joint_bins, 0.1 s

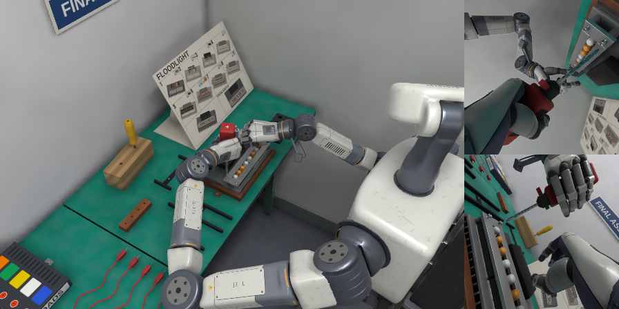R joints 19 27 -20 114 43 -45 -32, 595 -107 102, 66 17 -73, 40 74 53, 15, tips 15 26 124, 15 68 125, 6 44 74, -10 40 66, -21 39 59. L joints 59 38 -59 97 -57 40 28, 588 -19 214, 68 -73 -8, 73 66 19, 1, tips 15 -35 122, 22 -58 124, 5 -44 120, -12 -48 119, -28 -54 108. Torso joints 619. Base. Camera -15 653 1068, 45 -52 -72, -75 -66 0

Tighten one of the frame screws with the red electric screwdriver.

128 128 128 128 128 128 128 38 128 128 128 128 128 128 128 128 128 128 128 128 128 128 128 128 128 128 128 128 128 128 0 128 128 128 128 128 128 128 128 128 128 128 128 128 128 128 128 128 128 128
